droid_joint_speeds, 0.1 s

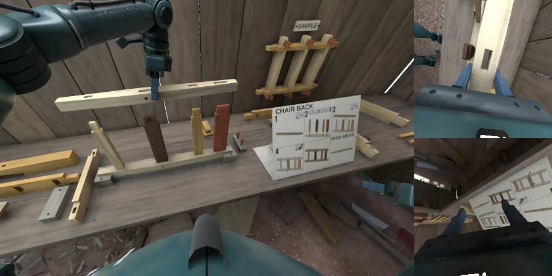R joints -10 18 53 131 -140 95 168, 329 -501 179, 65 -17 -74, 25 97 0, 80. L joints 110 13 -106 51 102 -104 -42, 582 171 342, -5 24 -97, 97 23 0, 46. Torso joints 442. Base. Head 0 43. Camera 113 0 575, 73 0 -68, 0 -100 0

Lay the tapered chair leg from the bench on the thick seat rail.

[0.00, 0.00, 0.00, 0.00, 0.00, 0.00, 0.00, 0.27, 0.09, 0.36, 0.10, 0.96, 0.04, 0.03, 0.53, 0.67, 0.000, 0.000, 0.000, 0.00, 0.00, 0.00]
